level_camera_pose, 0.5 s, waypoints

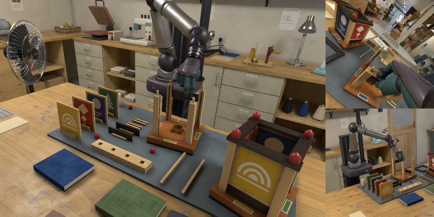R 121 315 789, -3 100 -8, -37 -8 -93, 0, tips 15 41 124, 24 54 125, 6 54 125, -10 43 56, -22 42 51. Base. Camera 493, 2 44 90, 100 -5 0
R530579447497600492463492407000t500500500i500500500m500500500r500500500l500500500 B500500500

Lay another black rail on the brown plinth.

R530603448497600492463492407000t509547467i493473485m498474482r500499500
